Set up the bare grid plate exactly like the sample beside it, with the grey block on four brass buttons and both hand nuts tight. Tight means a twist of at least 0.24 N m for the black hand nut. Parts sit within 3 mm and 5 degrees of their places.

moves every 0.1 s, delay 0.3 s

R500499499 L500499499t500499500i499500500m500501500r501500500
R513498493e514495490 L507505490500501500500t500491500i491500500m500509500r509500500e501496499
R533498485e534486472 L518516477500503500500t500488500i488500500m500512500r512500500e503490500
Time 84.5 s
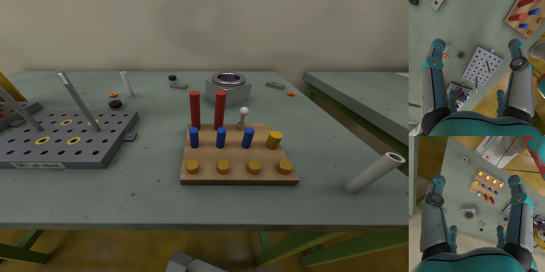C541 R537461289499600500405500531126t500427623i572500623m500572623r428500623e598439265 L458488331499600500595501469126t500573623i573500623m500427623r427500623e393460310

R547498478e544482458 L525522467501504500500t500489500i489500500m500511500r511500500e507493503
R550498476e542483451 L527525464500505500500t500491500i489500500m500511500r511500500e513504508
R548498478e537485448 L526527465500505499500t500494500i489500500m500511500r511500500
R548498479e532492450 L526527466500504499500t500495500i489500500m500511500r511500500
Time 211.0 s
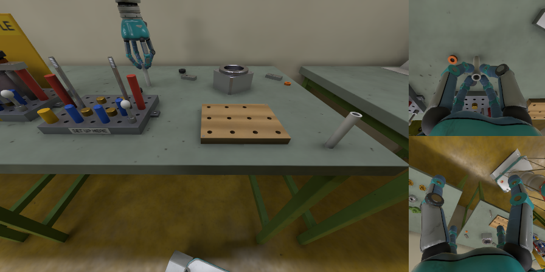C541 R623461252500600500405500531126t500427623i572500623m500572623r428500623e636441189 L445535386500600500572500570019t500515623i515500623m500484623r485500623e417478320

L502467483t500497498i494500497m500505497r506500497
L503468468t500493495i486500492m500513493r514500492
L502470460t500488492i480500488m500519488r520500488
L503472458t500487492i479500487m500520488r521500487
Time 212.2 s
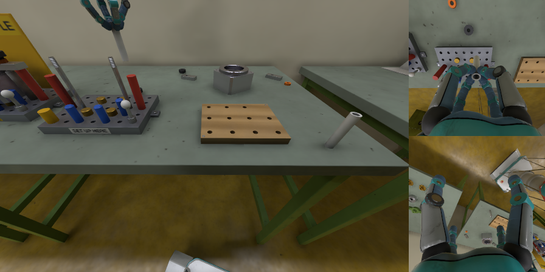C541 R623461252500600500405500531126t500427623i572500623m500572623r428500623e636441189 L448505349500600501572500570010t500510622i512500623m500487623r489500623e390463309

L502484470
L502494482
L501500492
L500502498
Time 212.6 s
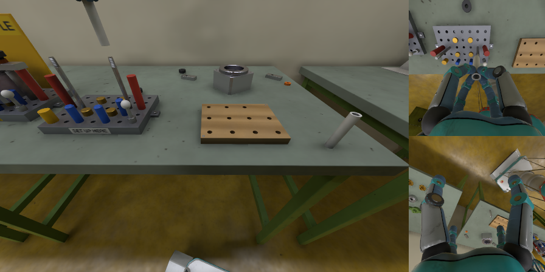C541 R623461252500600500405500531126t500427623i572500623m500572623r428500623e636441189 L449494332500600501572500570010t500510622i512500623m500487623r489500623e385458304

hold
hold
L500499500
hold
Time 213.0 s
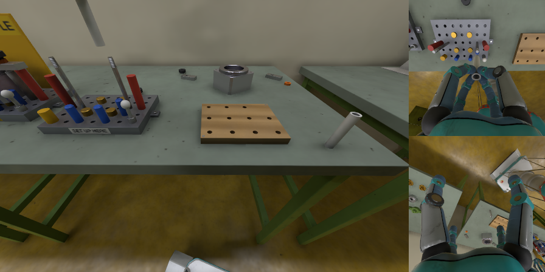C541 R623461252500600500405500531126t500427623i572500623m500572623r428500623e636441189 L449495329500600500572500570010t500510622i512500623m500487623r489500623e384457303

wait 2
L501503503
L502508507
L501509506e501500501
L500507503
L500503501
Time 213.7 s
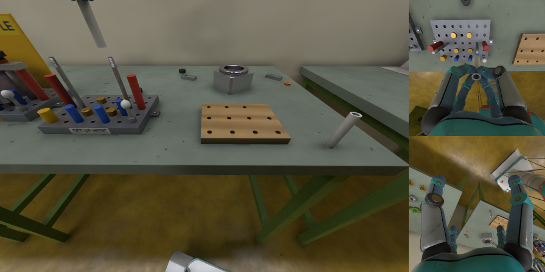C541 R623461252500600500405500531126t500427623i572500623m500572623r428500623e636441189 L450496329500600500572500570010t500510622i512500623m500487623r489500623e384458304

L500502499
hold
L500500499
L500500499
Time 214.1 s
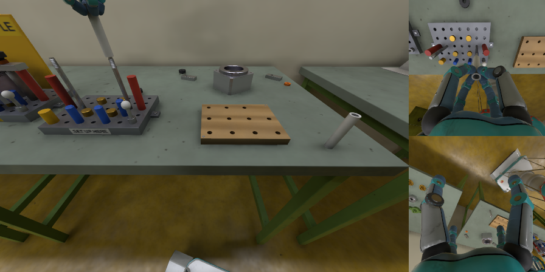C541 R623461252500600500405500531126t500427623i572500623m500572623r428500623e636441189 L450500331500600500572501570010t500510622i512500623m500487623r489500623e385458304

hold
L500499499
L500500500
L500500500
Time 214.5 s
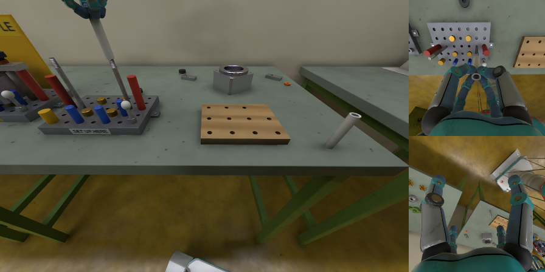C541 R623461252500600500405500531126t500427623i572500623m500572623r428500623e636441189 L450501331500600500572500570010t500510622i512500623m500487623r489500623e384459304

L500500499
hold
hold
hold
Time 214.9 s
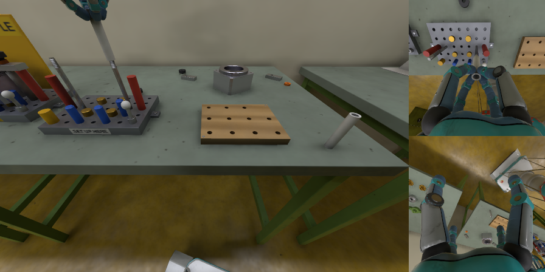C541 R623461252500600500405500531126t500427623i572500623m500572623r428500623e636441189 L450501331500600500572500570010t500510622i512500623m500487623r489500623e384459304

L499514500
L500529500
L500535499
L500535499
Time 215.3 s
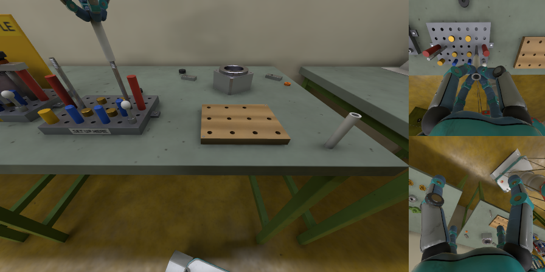C541 R623461252500600500405500531126t500427623i572500623m500572623r428500623e636441189 L450502331500600500572500570010t500510622i512500623m500487623r489500623e384459304

L499534499
L499533499
L500527499
L500519499
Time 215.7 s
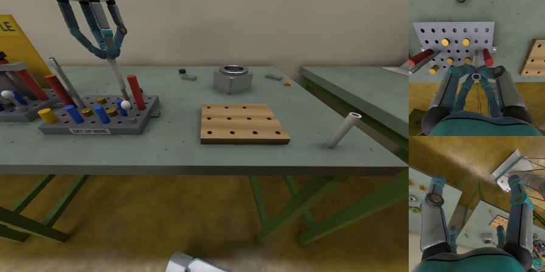C541 R623461252500600500405500531126t500427623i572500623m500572623r428500623e636441189 L450519331500600499572501570010t500510622i512500623m500487623r489500623e384465304

L500512500501500500500
L500508499
L499504499
hold
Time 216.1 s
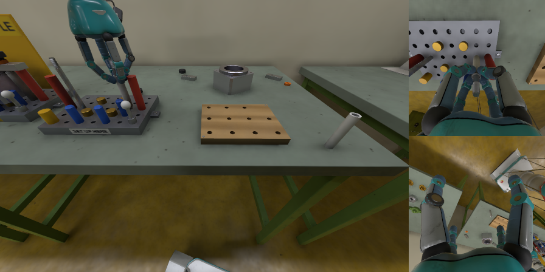C541 R623461252500600500405500531126t500427623i572500623m500572623r428500623e636441189 L450530331500600500572500570010t500510622i512500623m500487623r489500623e383471304

hold
L500501499t500491495i485500491m500514492r516500491
L500500499t500497499i494500498m500505498r506500498
Lt500501500i501500500m500499500r499500500
L499499499t500502500i502500500m500498500r498500500
L499497499t500503500i503500500m500497500r497500500
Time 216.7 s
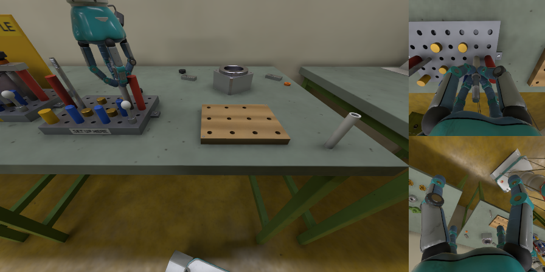C541 R623461252500600500405500531126t500427623i572500623m500572623r428500623e636441189 L450531331500600501572500570011t500511623i512500623m500487623r488500623e383472305

L500494500t500504500i504500500m500496500r496500500
L500483500t500506500i506500500m500495500r493500500
L500472499i504500500m500497500r495500500
L500465499
L499465499
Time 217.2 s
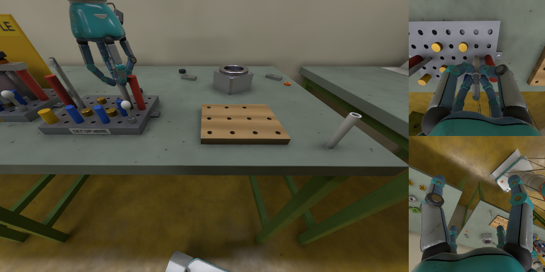C541 R623461252500600500405500531126t500427623i572500623m500572623r428500623e636441189 L450530331500600500572500570018t500515623i516500623m500484623r485500623e383472304

L500478499
L500492499
hold
hold
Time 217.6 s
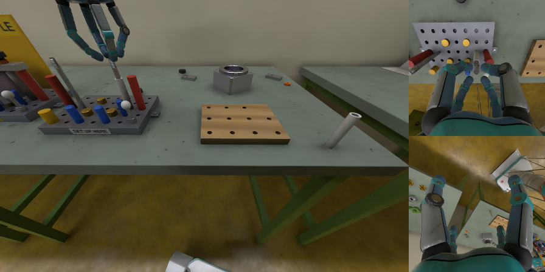C541 R623461252500600500405500531126t500427623i572500623m500572623r428500623e636441189 L450516331500600501572500570024t500519623i519500623m500481623r481500624e383466304

R488510510500501500500t500508500i492500500m500492500r508500500
R476523520500503500500t500512500i488500500m500488500r512500500
R472529525500503500500t500511500i489500500m500489500r511500500
R472530526500503500500t500509499i490500499m500490499r510500499
R471530525501503500500t500506500i490500500m500490500r510500500
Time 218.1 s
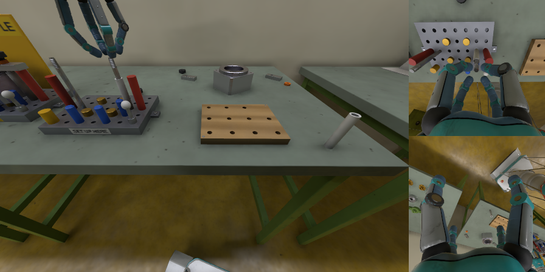C541 R621463253500600500405500532126t500429623i571500624m500571624r429500623e637441191 L450516331500600500572500570024t500519623i519500623m500481623r481500624e383465304

R471529525501503500500t500505500i489500500m500489500r511500500
R472529525500503501500t500505500i488500500m500488500r512500500
R472530525500503501500t500506500i489500500m500489500r511500500 L500498500
R471530525501503500500t500508500i489500500m500489500r511500500e496508535
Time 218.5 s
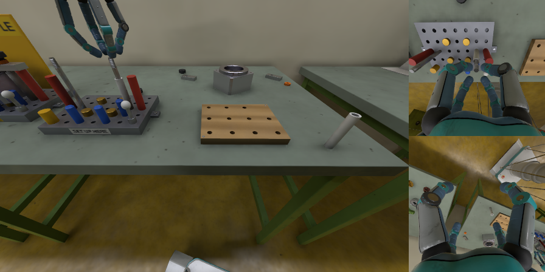C541 R609477265501600500407501537101t500442623i557500623m500557623r443500623e638444202 L450516331500600500572500570024t500519623i519500623m500481623r481500624e383465304

R471529525501503500500t500508500i488500500m500488500r512500500
R472528525501503500500t500509500i488500500m500488500r512500500
R472530525501503500500t500508500i488500500m500488500r512500500
R472530525501503501500t500511500i487500500m500487500r513500500
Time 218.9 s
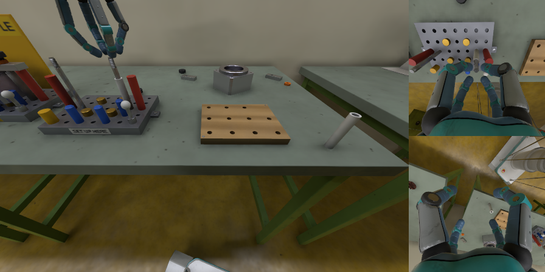C541 R596491276500600499409500541082t500449623i544500623m500544623r456500623e637448218 L450516331500600500572500570024t500519623i519500623m500481623r481500624e383465304

R471529525500503501500t500512500i494500500m500494500r506500500
R471529524500504500500t500512500i494500500m500494500r506500500
R472529524501503500500t500512500
R474531523501503500500t500508498i484500495m500484495r516500495
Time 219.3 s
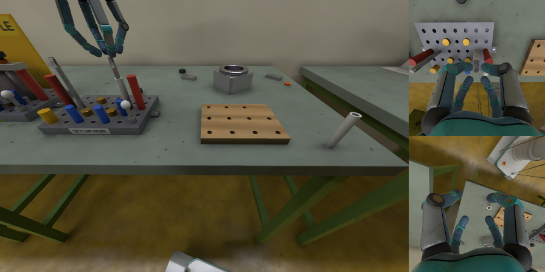C541 R584505288500600500411500545058t500459623i531500624m500531624r469500624e633454235 L450515331500600500572500570025t500519623i519500623m500481623r481500624e383465304

R477531520t500503500i499500500m500499500r502500500
R486520511t500502500i501500500m500501500r499500500
R496507503501501500500
R500500499
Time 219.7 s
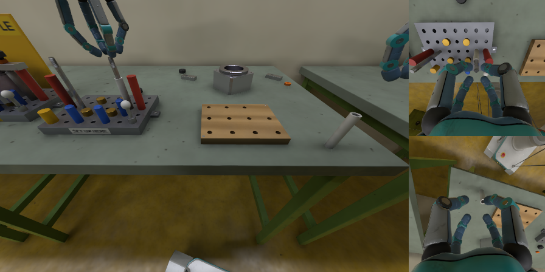C541 R572519299500600500413500550037t500474623i524500623m500524623r476500623e625463250 L450515331500600500572500570025t500519623i519500623m500481623r481500624e383465304

hold
hold
hold
hold
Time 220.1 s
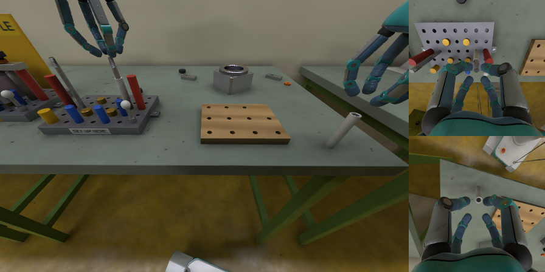C541 R568525302500600500414500551035t500475623i524500623m500524623r476500623e622466254 L450515331500600500572500570025t500519623i519500623m500481623r481500624e383465304

R500498498
hold
hold
R500498499
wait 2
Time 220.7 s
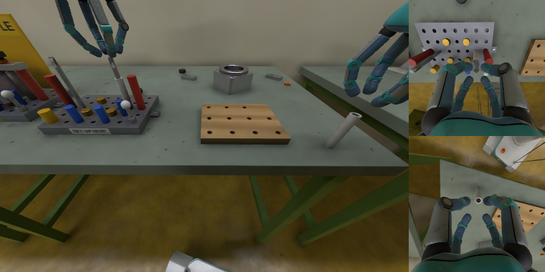C541 R568525302500600500414500551035t500475623i524500623m500524623r475500623e622466254 L450515331500600500572500570025t500519623i519500623m500481623r481500624e383465304

R498512497e498504502
R497525496e498511502
R497523497e498512502
R499515498
R500507499
hold
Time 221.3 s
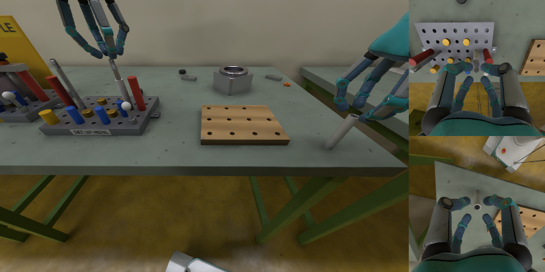C541 R568533301500600500414500551035t500475623i524500623m500525623r475500623e622469254 L450516331500600500572500570025t500519623i519500623m500481623r481500624e383466304

hold
hold
L499484499
L500471499
L500478499
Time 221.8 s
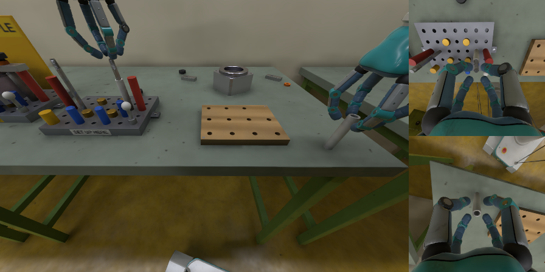C541 R568536301500600500414500551035t500475623i524500623m500525623r475500623e621472254 L450516331500600500572500570025t500519623i519500623m500481623r481500624e383466304

hold
hold
hold
R500498499500499500500t500504500i496500500m500496500r504500500 L500498499
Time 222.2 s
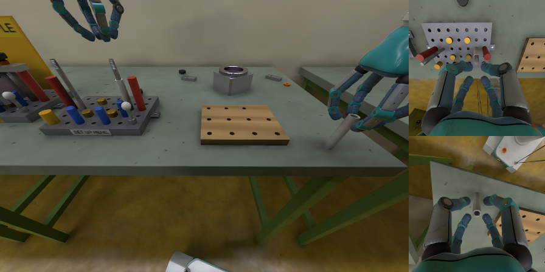C541 R568536301500600500414500551035t500475623i524500623m500525623r475500623e621472254 L450509331500600500572500570025t500519623i519500623m500481623r481500624e384463304

Rt500505500i495500500m500495500r505500500
Rt500505500
Rt500505500i495500500m500495500r505500500
Rt500505500i495500500m500495500r505500500
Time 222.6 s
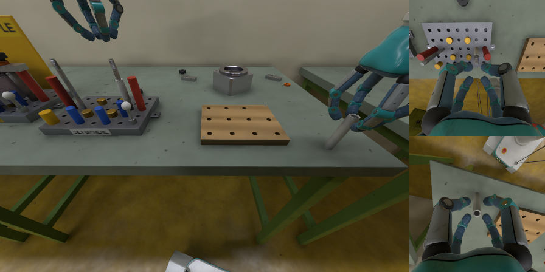C541 R568536301500600500414500551033t500477623i523500623m500523623r477500623e621472254 L450509331500600500572500570025t500519623i519500623m500481623r481500624e384463304

Rt500505500i495500500m500495500r505500500
Rt500505500i495500500m500495500r505500500
R499497499t500505500i495500500m500495500r505500500
R499490499500501500500t500505500i495500500m500495500r505500500
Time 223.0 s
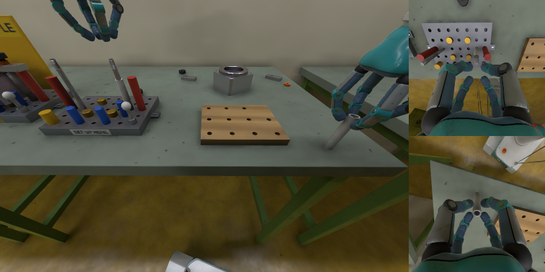C541 R568536301500600500414500550021t500483623i518500623m500518623r482500623e621472254 L450509331500600500572500570025t500519623i519500623m500481623r481500624e384463304

R500480499t500505500i495500500m500494500r506500500
R501466499t500500499i494500500m500499500r501500500
R500459499t500505497i492500496m500491496r508500496
R500471499t500511494i485500491m500484490r516500491
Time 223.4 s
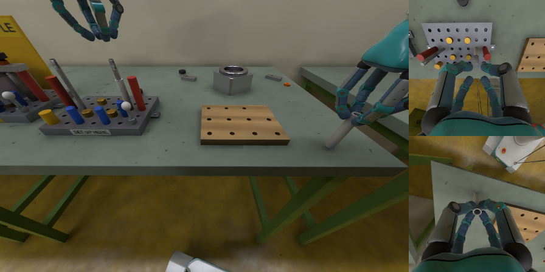C541 R567534301500600500414500551013t500488624i513500624m500514624r486500624e621471254 L450509331500600500572500570025t500519623i519500623m500481623r481500624e384463304

Rt500513493i483500489m500481489r519500489
Rt500510495i487500492m500485491r515500491
hold
hold
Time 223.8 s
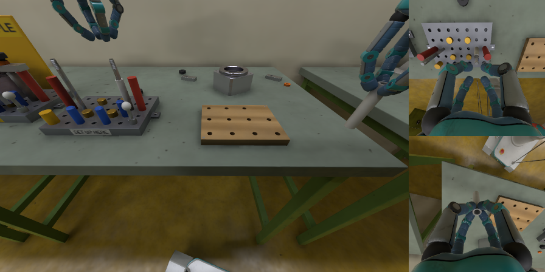C541 R568521301500600500414500551010t500489623i511500623m500513624r487500624e622464253 L450509331500600500572500570025t500519623i519500623m500481623r481500624e384463304

Rr514500492
hold
R499499500
hold
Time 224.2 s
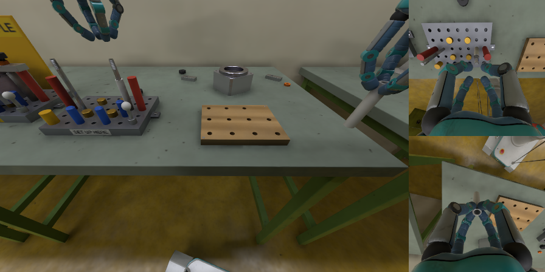C541 R568521301500600500414500551010t500489623i511500623m500513623r488500623e622464253 L450509331500600500572500570025t500519623i519500623m500481623r481500624e384463304

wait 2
B500500502
B500500509
B500500520
B500500531
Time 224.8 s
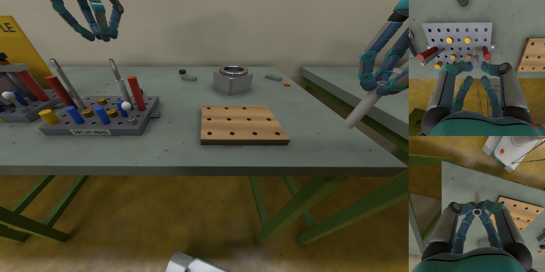C541 R567521301500600500414500551010t500489623i511500623m500513623r488500623e622464254 L450509331500600500572500570025t500519623i519500623m500481623r481500624e384463304

L498498498 B500502540
R499498500 B500503548
R499499501 B500504556
B500506562
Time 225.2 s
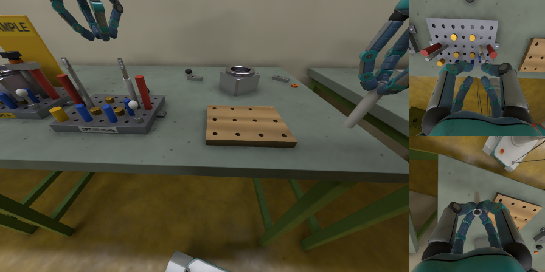C541 R567521301500600500414500551010t500489623i511500623m500513623r488500623e622464254 L450509331499600500572500570025t500519623i519500623m500481623r481500624e384463304

L499499499 B500508567
R500498500500499500500 B500511570
B500513573
R499499500 B499516574
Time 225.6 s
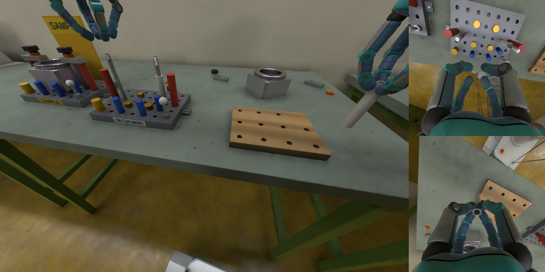C541 R567521301500600500414500551010t500489623i511500623m500512623r488500623e621464257 L450509331500600500572500570025t500519623i519500623m500481623r481500624e381463301

B499518573
R500498499 L500498499 B500521575
B500524573
B501526569
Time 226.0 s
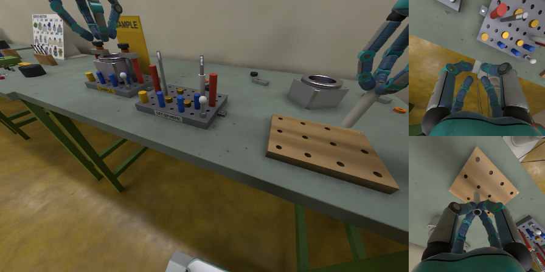C541 R567521302500600500414500550010t500489623i511500623m500512623r488500623e621464257 L450509331500600500572500570025t500519623i519500623m500481623r481500624e381463301

B502529567
L499498500 B503531560
Rt500510494i486499492m499485492r515499492 B505533551
Rt500511494m499485491r516499491 B505535541
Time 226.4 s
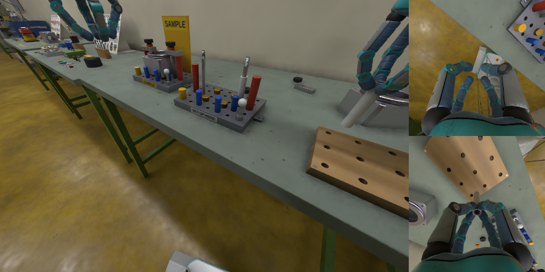C541 R567521302500600500414500550010t500489623i511500623m500512623r488500623e621464254 L450509331500600500572500570025t500519623i519500623m500481623r481500624e383463304

Ri485499491m499484491 L501499500 B505537523
R502499498500501500500m499484491 B504538516
Rm499483491r517499491 B504539511
Rm499483491r517499490 L499498499 B504540505
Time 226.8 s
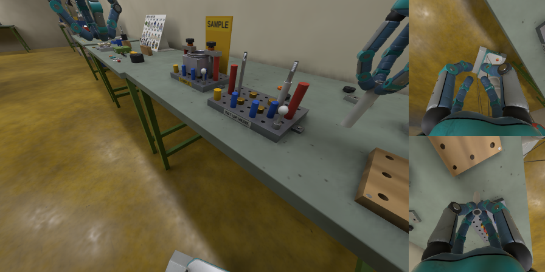C541 R567521302500600500414500550010t500489623i511500623m500512623r488500623e621464254 L449509331500600500572500570025t500519623i519500623m500481623r481500624e383462304

Rm499483491r517499490 B509541498
Ri485499491m499483491r517499490 B521541496
Ri485499491m499483491r517499490 B536540485
R502501504i485499491m499483490r517499490 L502501505 B547539481
